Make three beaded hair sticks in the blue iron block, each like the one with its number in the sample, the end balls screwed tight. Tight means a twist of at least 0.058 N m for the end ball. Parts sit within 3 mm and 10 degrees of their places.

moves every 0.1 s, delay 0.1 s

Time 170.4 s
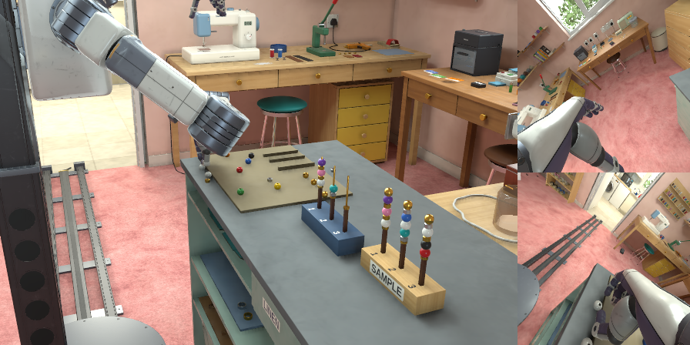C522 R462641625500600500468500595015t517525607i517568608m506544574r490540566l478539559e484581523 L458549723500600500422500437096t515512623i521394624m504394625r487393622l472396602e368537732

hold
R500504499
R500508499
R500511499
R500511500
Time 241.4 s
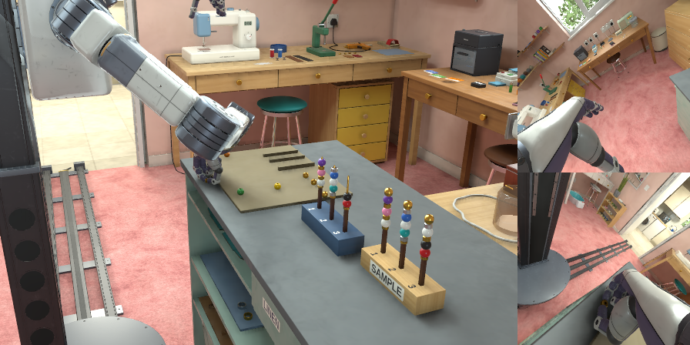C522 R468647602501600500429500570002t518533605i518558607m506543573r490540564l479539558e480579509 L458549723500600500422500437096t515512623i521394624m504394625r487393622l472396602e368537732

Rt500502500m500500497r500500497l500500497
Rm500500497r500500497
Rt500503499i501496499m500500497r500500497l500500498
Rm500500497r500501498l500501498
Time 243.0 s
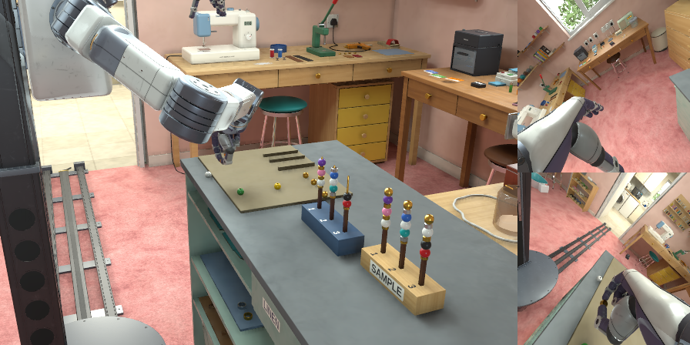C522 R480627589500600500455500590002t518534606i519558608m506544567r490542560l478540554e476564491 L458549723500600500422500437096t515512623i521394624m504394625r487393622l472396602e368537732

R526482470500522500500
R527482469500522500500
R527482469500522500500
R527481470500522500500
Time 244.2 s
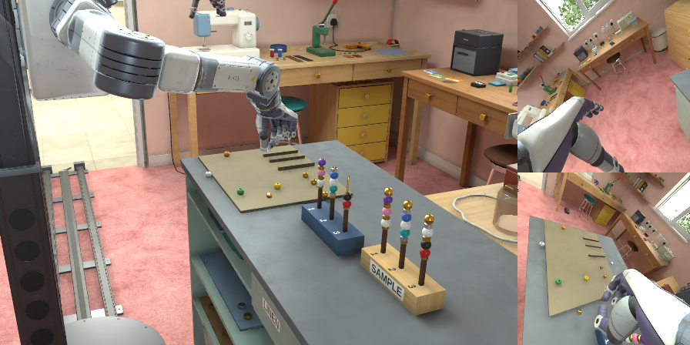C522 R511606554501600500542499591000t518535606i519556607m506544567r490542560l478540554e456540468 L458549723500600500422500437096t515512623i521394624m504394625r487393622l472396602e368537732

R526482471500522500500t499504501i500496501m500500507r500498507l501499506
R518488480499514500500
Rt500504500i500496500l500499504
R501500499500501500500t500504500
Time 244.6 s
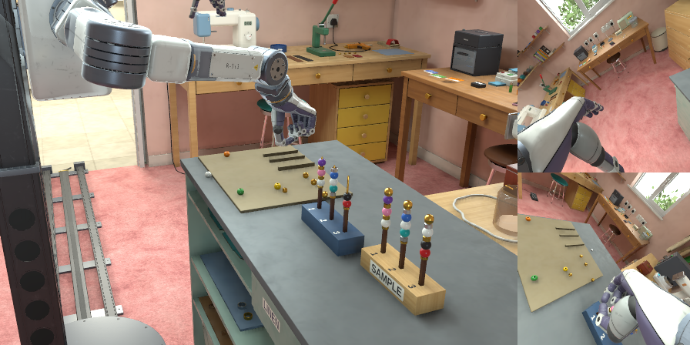C522 R520600545500600500562500578000t517538607i519553608m507544573r490540566l479539559e452536466 L458549723500600500422500437096t515512623i521394624m504394625r487393622l472396602e368537732

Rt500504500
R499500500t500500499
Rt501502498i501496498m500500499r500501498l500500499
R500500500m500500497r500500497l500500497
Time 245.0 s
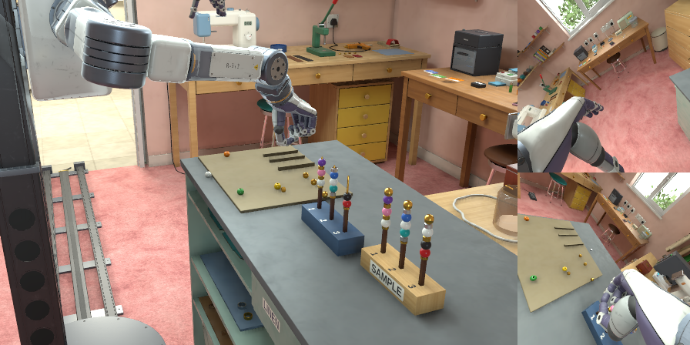C522 R520600545500600500563500578000t517539607i519552608m506544574r490540566l479539560e452536466 L458549723500600500422500437096t515512623i521394624m504394625r487393622l472396602e368537732

R501501501i501498499m500500498r500500498l500500498
R501503504500502500500t500498500i499504500
R500506508500504500500t500491500i499511500m500500502r500500501l500500501
R499512515500506500500t500488500i498515500r500500502l500500502
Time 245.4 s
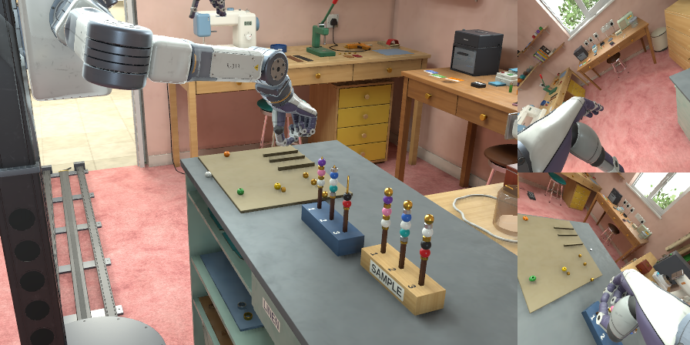C522 R520601546500600500564500577000t518539606i519553608m507544572r490540564l479539558e452536466 L458549723500600500422500437096t515512623i521394624m504394625r487393622l472396602e368537732

R499518523500509500500
R499525532500513500500
R500530538500515500500
R500534542500517500500
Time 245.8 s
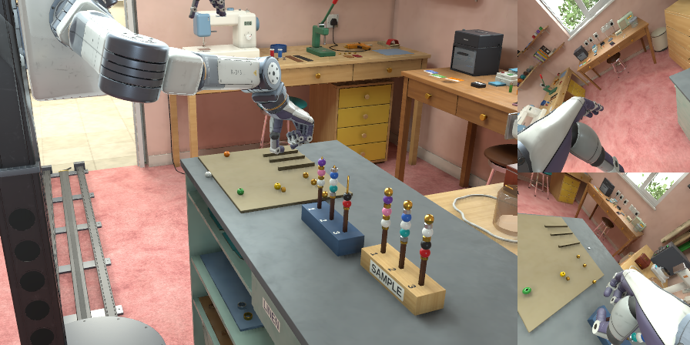C522 R519608555500600500573500568012t518528606i518567608m507544574r490540566l478539560e457541469 L458549723500600500422500437096t515512623i521394624m504394625r487393622l472396602e368537732

R500536544500518500500
R499535544499519499500
R499534542499518499500
R499532536500515499500
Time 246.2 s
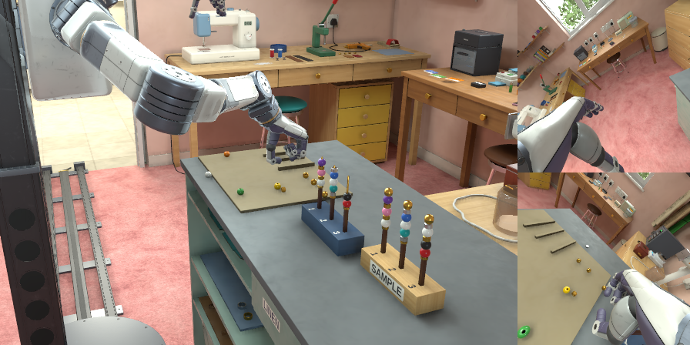C522 R519621571500600500587500550013t518527606i518567608m507544574r490540566l478539560e468557480 L458549723500600500422500437096t515512623i521394624m504394625r487393622l472396602e368537732

R500531527500512500500
R500530517500508500500
R500528510
R499523505500502500500e501510509
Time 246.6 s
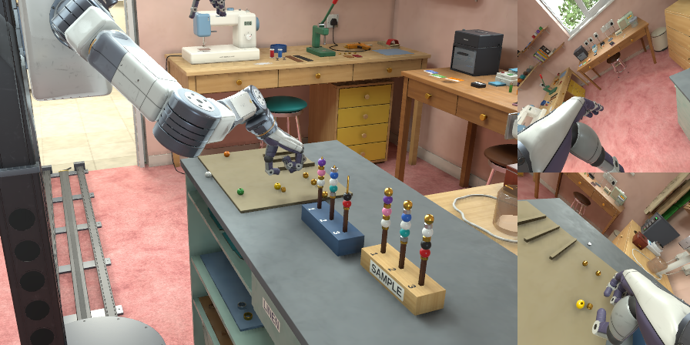C522 R519633581500600500593500537013t518527606i518567608m507544574r490540566l478539560e473571492 L458549723500600500422500437096t515512623i521394624m504394625r487393622l472396602e368537732

R500516502
R500508501
hold
hold
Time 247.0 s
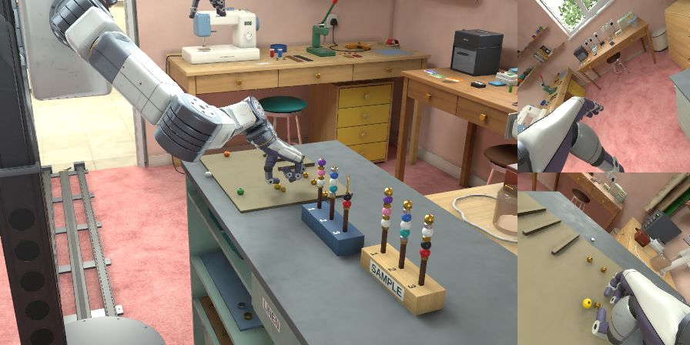C522 R519638582500600500593500536013t518527606i518567608m507544574r490540566l478539560e473574494 L458549723500600500422500437096t515512623i521394624m504394625r487393622l472396602e368537732

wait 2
R500504499
R500508499
R500511500
R500511501
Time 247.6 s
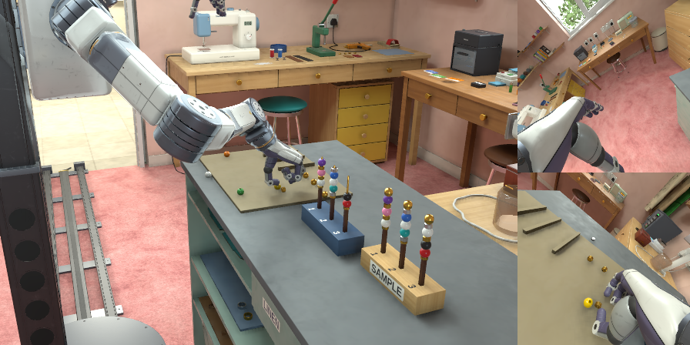C522 R519640582500600500593500536013t518527606i518567608m507544574r490540566l478539560e473574494 L458549723500600500422500437096t515512623i521394624m504394625r487393622l472396602e368537732

R500510500
R500509499
R500506500
hold
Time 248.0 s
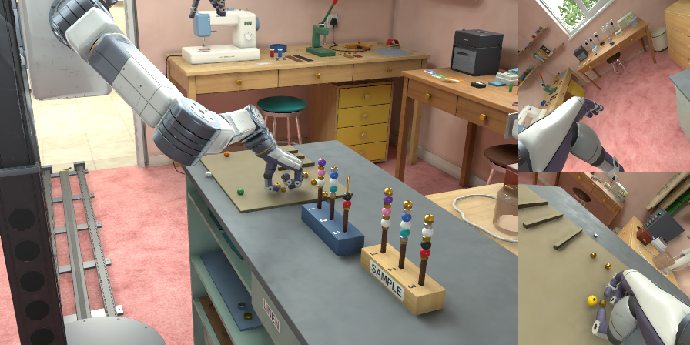C522 R519644582500600500593500536013t518527606i518567608m507544574r490540566l478539560e472576495 L458549723500600500422500437096t515512623i521394624m504394625r487393622l472396602e368537732

hold
Rt500505500i500495500
hold
Ri501495500
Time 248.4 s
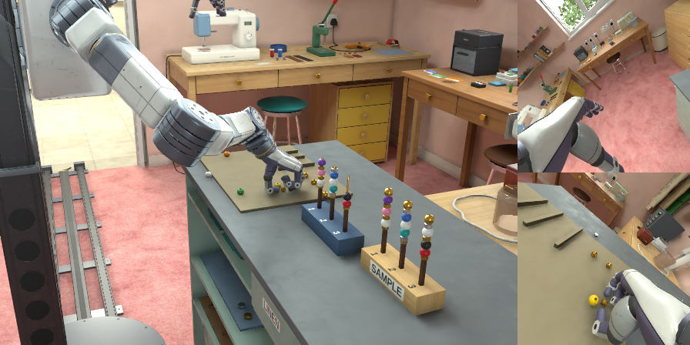C522 R519644582500600500593500536013t518528606i518567608m507544574r490540566l478539560e472576495 L458549723500600500422500437096t515512623i521394624m504394625r487393622l472396602e368537732

Ri501495500
Rt500501500i501495500
Rt500501500i500495500
Rt500503500i500495500
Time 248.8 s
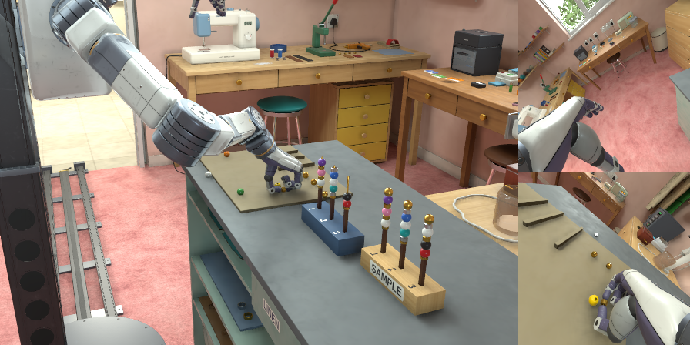C522 R518644582500600500593500536004t518533606i519559608m507544574r490540566l478539560e472576495 L458549723500600500422500437096t515512623i521394624m504394625r487393622l472396602e368537732

Rt500504500i500495500
Ri501495500
Rt500501499i500498498
Rt501502498i501497497m500500497r500500497l501500497
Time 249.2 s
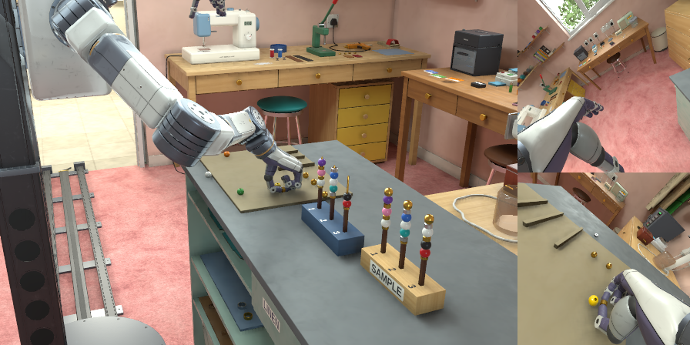C522 R519644582500600500593500536000t518535607i519555609m507544574r490540566l478539560e472576495 L458549723500600500422500437096t515512623i521394624m504394625r487393622l472396602e368537732

hold
Rt501505498i501495498m500500497r500500497
Rm500500497r500500497l501500498
Rt500504498m500500497r500500497l500500498
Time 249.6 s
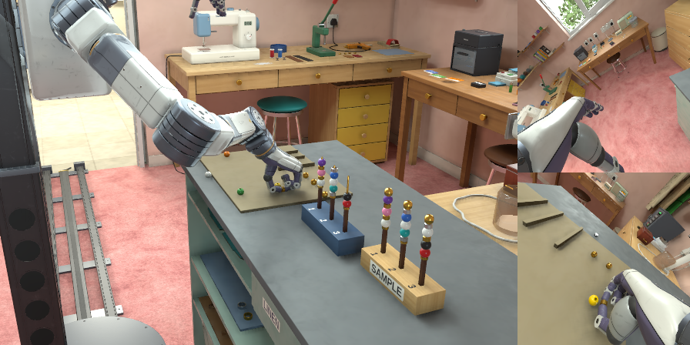C522 R519644582500600500593500536000t518535606i519554608m507544571r490540563l479539557e472576495 L458549723500600500422500437096t515512623i521394624m504394625r487393622l472396602e368537732

Rm500500497r500500497l500500498
Rm500500497l500501498
hold
R500498500m500500497r499501498l500501498
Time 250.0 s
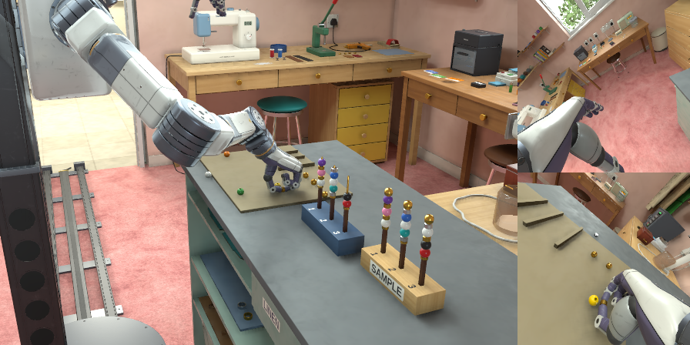C522 R518644582500600500593500536000t518535606i519554608m507544567r491540560l479539554e472576495 L458549723500600500422500437096t515512623i521394624m504394625r487393622l472396602e368537732

R500494500
R500486500
R500477500r500502499l500501499
R501475499499505500500
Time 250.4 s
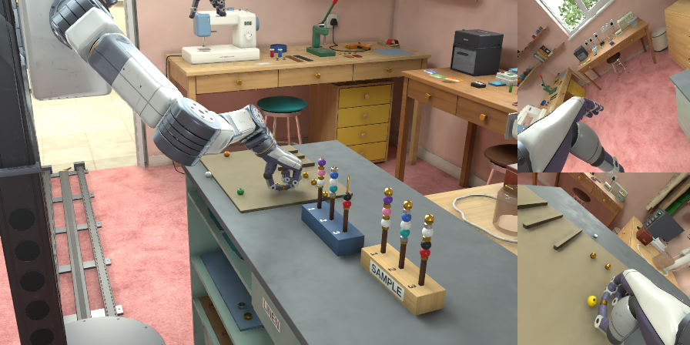C522 R518643582500600500593500536000t518535606i519554608m507544564r490540558l478540553e472576495 L458549723500600500422500437096t515512623i521394624m504394625r487393622l472396602e368537732

R504481498500511500500
R505490498500517500500
R506497498500520500500
R506501498500521500500e506509514
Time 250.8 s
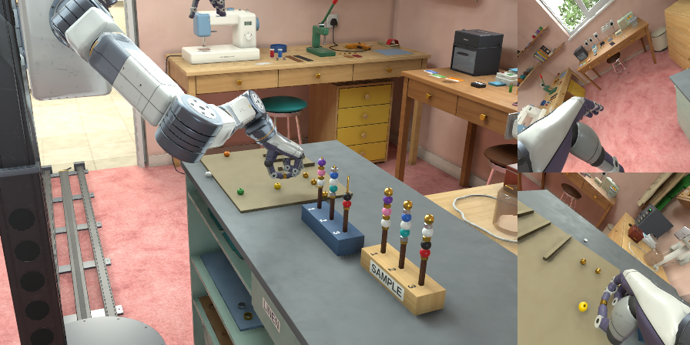C522 R520635581500600500597500524000t518535606i519554608m507544564r490542557l478541552e474575495 L458549723500600500422500437096t515512623i521394624m504394625r487393622l472396602e368537732

R506502498500521500500
R506502497499521500500
R506501498499521500500
R506502498499521500500
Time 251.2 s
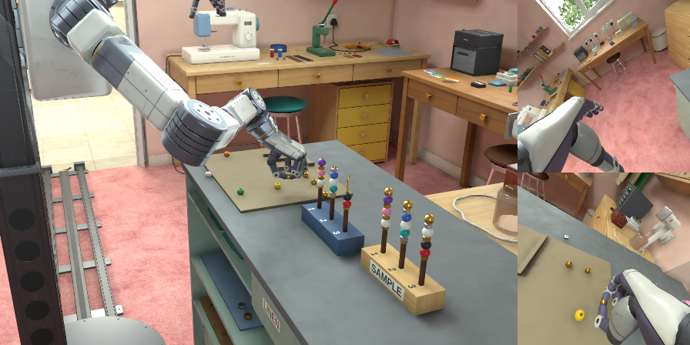C522 R522635581500600500600500501000t518535606i519554608m507544564r490542557l478541552e475578500 L458549723500600500422500437096t515512623i521394624m504394625r487393622l472396602e368537732

R506502498500521500500
R506502497500521500500
R505502497500520500500
R505502498499520500500
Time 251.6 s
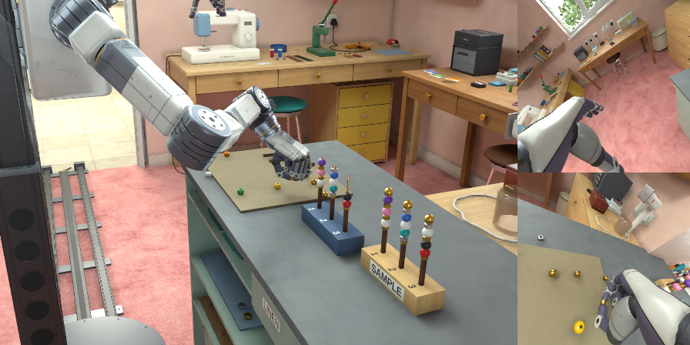C522 R524636580500600500595500470000t518535606i519554608m507544564r490542557l478541552e476583507 L458549723500600500422500437096t515512623i521394624m504394625r487393622l472396602e368537732

R506501498500521500500
R506501498500521500500e505506520
R506501498500521500500
R505504498499518500500
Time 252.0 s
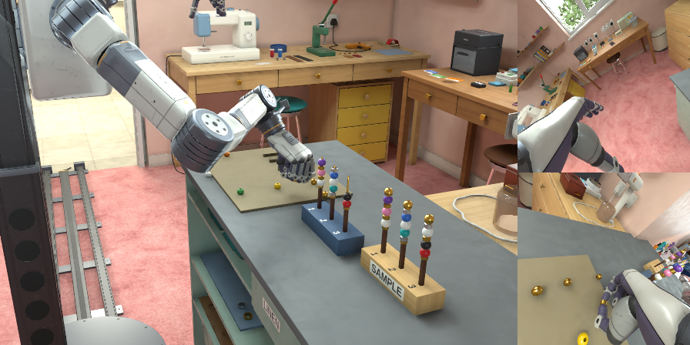C522 R526636579500600500584500445000t518535606i519554608m507544564r490542557l478541552e477586514 L458549723500600500422500437096t515512623i521394624m504394625r487393622l472396602e368537732

R504509498499515500500
R503514499500510500500
R502517500
R501516500
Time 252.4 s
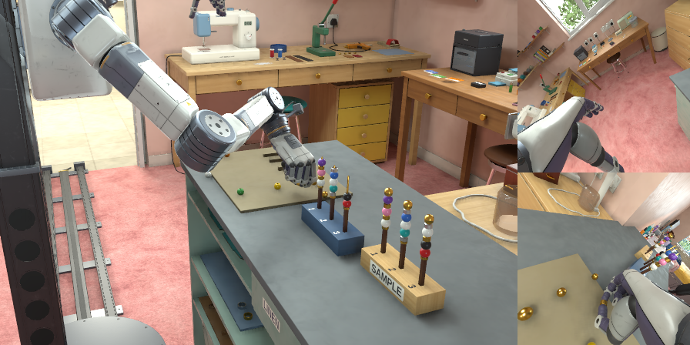C522 R528639578499600499571500429000t518535606i519554608m507544564r490542557l478541552e477589520 L458549723500600500422500437096t515512623i521394624m504394625r487393622l472396602e368537732

R500512500
R500507500t500502500i500498499
Rt501500500i500499500
Rt500498500i500502500
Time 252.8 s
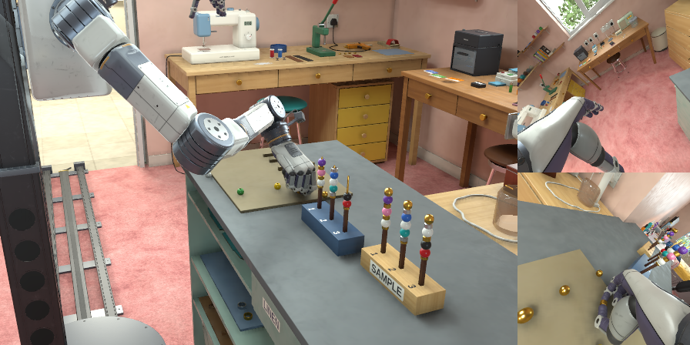C522 R528644578499600500570500429000t518535606i519554608m507544564r490542557l478541552e476590521 L458549723500600500422500437096t515512623i521394624m504394625r487393622l472396602e368537732

Rt500495501i500505500
Rt499490500i499513499m500500503r500500502l500500502
Rm500500506l501498503
Rt500498499i499507499m500499507r500498506l501498503
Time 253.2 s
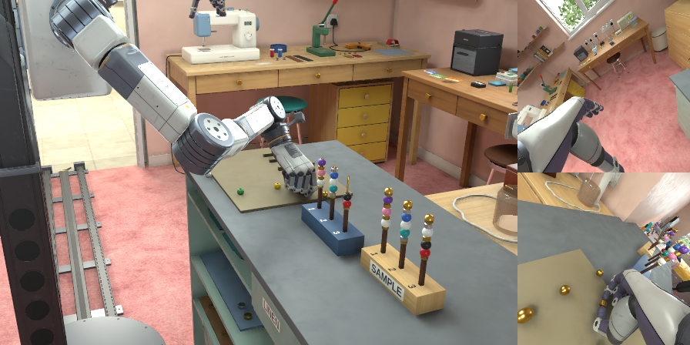C522 R528644578500600500570500429008t518529607i519560608m507544565r490542558l478541552e476591521 L458549723500600500422500437096t515512623i521394624m504394625r487393622l472396602e368537732

Rt500502500m499500506l500499502
Rr500500504l500500502
Rm500500502r500500502l500500502
Rr500500502
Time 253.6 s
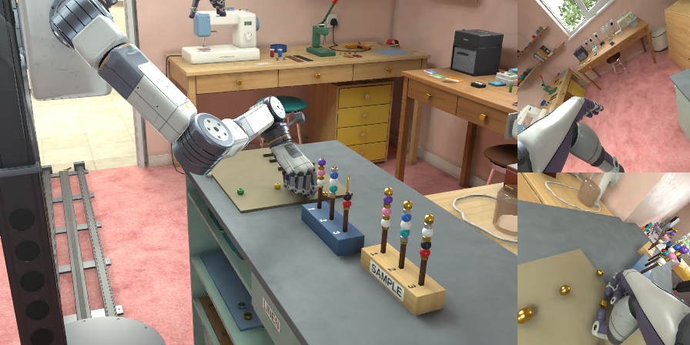C522 R528644578500600500570500429013t518527607i518567607m506544573r490541564l478540556e476591520 L458549723500600500422500437096t515512623i521394624m504394625r487393622l472396602e368537732

Rm500500501l500500502
Rr500500502
R500499500l500500502
R500494500
R500488500500499500500
R500486500502494500500
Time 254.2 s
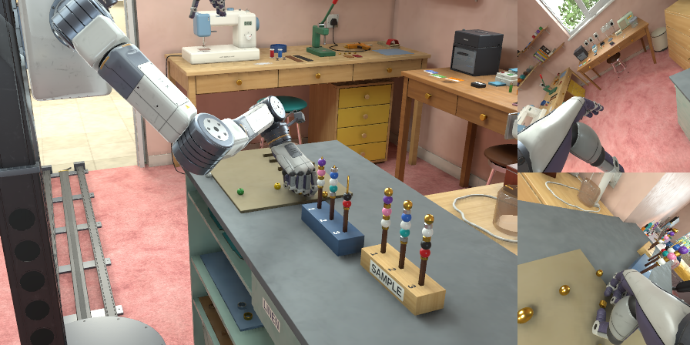C522 R528644578499600500570500429013t518528607i518567607m506544574r490540566l478539559e476590520 L458549723500600500422500437096t515512623i521394624m504394625r487393622l472396602e368537732

R500488500504488500500
R500493499506483500500e498489475
R499496500507480499500e496488472
R500498500507479499500
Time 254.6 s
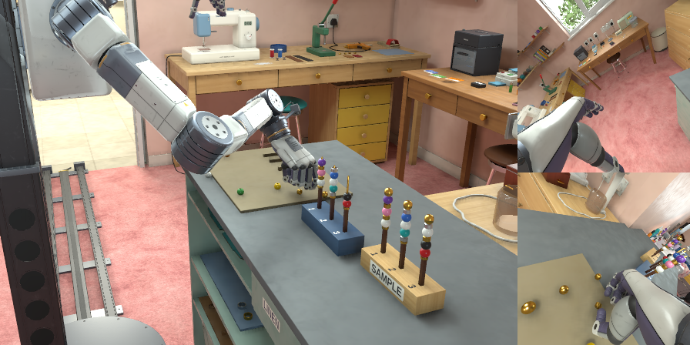C522 R528639578499600504579503438013t518528607i518567607m506544574r490540566l478539559e476588515 L458549723500600500422500437096t515512623i521394624m504394625r487393622l472396602e368537732

R500499500507479499500
R500499500507480500500
R499499500507479500500
R500498500508479500500
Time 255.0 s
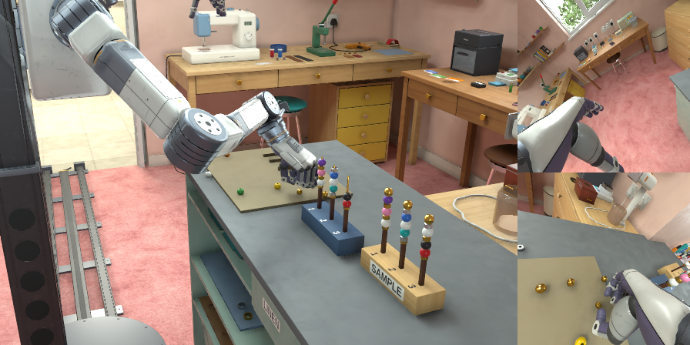C522 R528639578498599511591506459013t518528607i518567607m506544574r490540566l478539559e474584505 L458549723500600500422500437096t515512623i521394624m504394625r487393622l472396602e368537732

R500498500508479499500
R501499499508480499500
R501499500507480499500
R501499500507480500500
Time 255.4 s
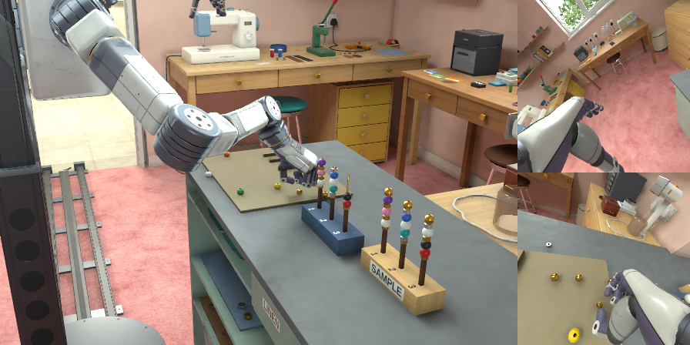C522 R528638579494598520599509486013t518528607i518567607m506544574r490540566l478539559e471579496 L458549723500600500422500437096t515512623i521394624m504394625r487393622l472396602e368537732

R501499500507479500500
R501499499507480500500e499483486
R500499500507480499500
R500498500508479499500
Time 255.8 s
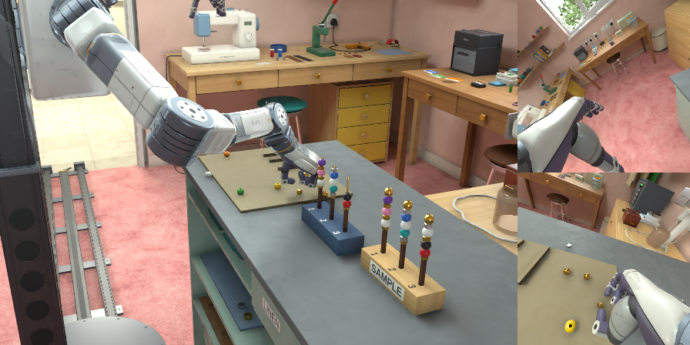C522 R528638579487596526598509517013t518528607i518567607m506544574r490540566l478539559e470574490 L458549723500600500422500437096t515512623i521394624m504394625r487393622l472396602e368537732

R500499500508479500500
R502498500507479500500
R502499500507480500500
R502500501507481499500
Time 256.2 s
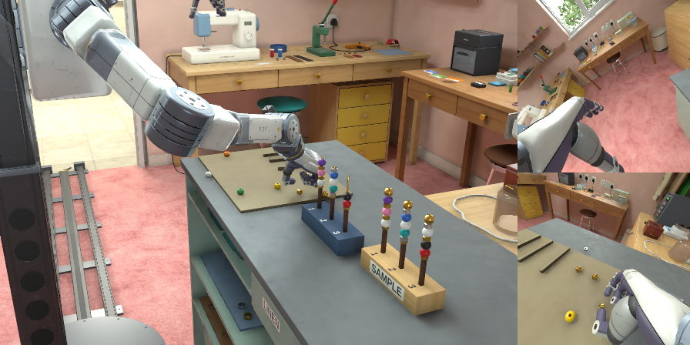C522 R528637579479593531590506543013t518528607i518567607m506544574r490540566l478539559e471569488 L458549723500600500422500437096t515512623i521394624m504394625r487393622l472396602e368537732

R501501501506483499500
R500503501505487499500
R500504500503491500500
R499504500
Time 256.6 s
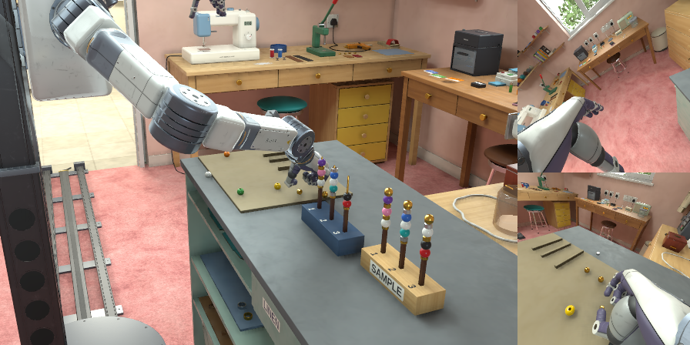C522 R528637580474591533579501561013t518528607i518567607m506544574r490540566l478539559e472568489 L458549723500600500422500437096t515512623i521394624m504394625r487393622l472396602e368537732

hold
hold
R500500500
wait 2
R498504498
